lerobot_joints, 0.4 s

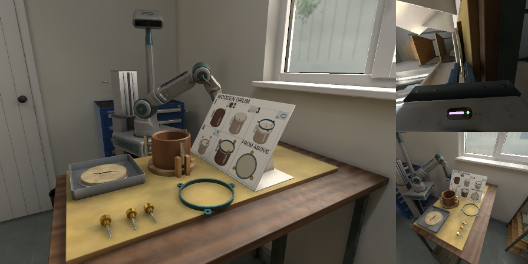R joints -29 54 24 109 -108 94 66, 564 246 896, 86 -49 -15, -13 9 -99, 13. Torso joints 482. Base. Camera 1157 -791 1252, -63 72 -27, 75 66 0
{"j1.pos": -29.5, "j2.pos": 53.7, "j3.pos": 24.2, "j4.pos": 109.1, "j5.pos": -108.0, "j6.pos": 94.1, "j7.pos": 66.4, "grip.pos": 11, "t1.pos": 482.2, "forward.pos": 0.0, "left.pos": 0.0, "turn_left.pos": 0.0}

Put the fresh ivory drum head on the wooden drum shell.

{"j1.pos": -29.1, "j2.pos": 53.5, "j3.pos": 24.0, "j4.pos": 108.9, "j5.pos": -108.3, "j6.pos": 93.4, "j7.pos": 66.1, "grip.pos": 12, "t1.pos": 481.9, "forward.pos": 0.0, "left.pos": 0.0, "turn_left.pos": 0.0}
